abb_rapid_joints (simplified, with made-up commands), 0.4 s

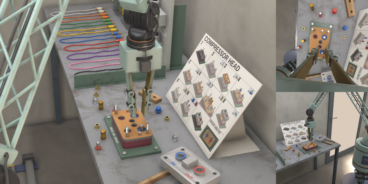R joints 86 34 112 0 34 -46, 78 -698 120, 0 -1 -100, -65 -76 0, 27. Torso joints 99. Base. Camera -591 392 930, 45 -74 -50, -84 -54 3
MoveAbsJ [86.0,33.8,112.2,0.1,33.7,-45.6], v10, fine, tool0;
g_MoveTo 26.5;
Set_torso [98.8];
Set_base [0.0,0.0,0.0];

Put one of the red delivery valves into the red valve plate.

MoveAbsJ [80.2,36.5,104.0,0.0,39.4,-39.8], v300, fine, tool0;
g_MoveTo 33.9;
Set_base [-0.1,0.0,0.0];
